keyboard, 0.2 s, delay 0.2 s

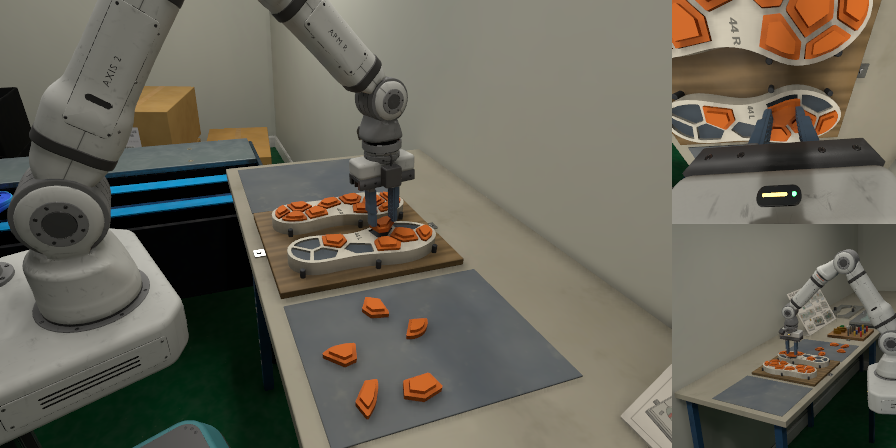R 96 400 728, 8 100 -4, 92 -6 39, 33. Base. Camera 456, 1 50 87, 100 -2 0

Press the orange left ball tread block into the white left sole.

> f4 s1 x5
